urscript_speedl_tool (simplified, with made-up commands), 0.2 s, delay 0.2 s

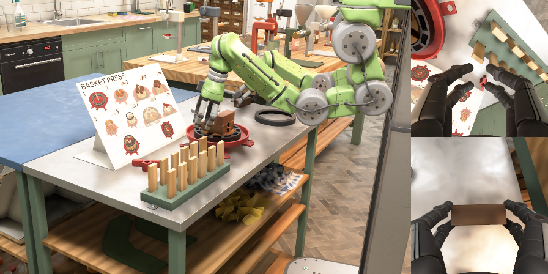R 190 592 2052, -42 84 36, 66 0 76, 84, tips 18 -52 147, 18 49 147, -18 49 147, -18 -52 147. L 0 472 1367, -27 96 5, 6 7 -100, 20, tips 18 18 146, 18 -18 146, -18 -18 147, -18 18 146. Base. Camera 630, 1 36 93, 100 -2 0

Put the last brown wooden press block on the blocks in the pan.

right: speedl(in_tool([0.021, -0.209, -0.113, 0.01, -0.03, -0.03]), a=5)
right: rq_move(114)
right: set_thumb([0.000, 0.000, 0.000])
right: set_index([0.000, 0.000, 0.000])
right: set_middle([0.000, 0.000, 0.000])
right: set_ring([0.000, 0.000, 0.000])
left: speedl(in_tool([0.000, 0.002, 0.000, 0.00, 0.00, 0.00]), a=5)
left: rq_move(215)
left: set_thumb([0.000, 0.000, 0.000])
left: set_index([0.000, 0.000, 0.000])
left: set_middle([0.000, 0.000, 0.000])
left: set_ring([0.000, 0.000, 0.000])
set_base([0.000, 0.000, 0.00])
